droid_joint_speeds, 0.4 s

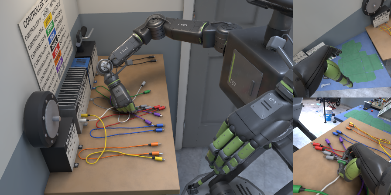R joints 85 51 -108 76 -43 78 110, 414 -255 862, -42 0 -91, 0 100 0, 2, tips 18 34 107, 18 58 108, 7 45 63, -10 42 56, -22 42 51. L joints 23 119 18 118 116 -79 34, 329 334 1232, 0 0 -100, -100 0 0, 96, tips 15 12 123, 21 -106 124, 4 -106 125, -13 -107 122, -28 -104 102. Torso joints 403. Base. Camera 579 612 1634, -19 -76 -63, -96 26 -2

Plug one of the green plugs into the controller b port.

[0.00, 0.06, 0.00, -0.01, -0.01, 0.04, -0.05, 1.00, 0.000, 0.000, 0.000, 0.000, 0.000, 0.000, 0.000, 0.000, 0.000, 0.000, 0.000, 0.000, 0.000, 0.000, 0.000, 0.00, 0.00, 0.00, 0.00, 0.00, 0.00, 0.00, 0.00, 0.000, 0.000, 0.000, 0.000, 0.000, 0.000, 0.000, 0.000, 0.000, 0.000, 0.000, 0.000, 0.000, 0.000, 0.000, 0.000, 0.000, 0.000, 0.000]
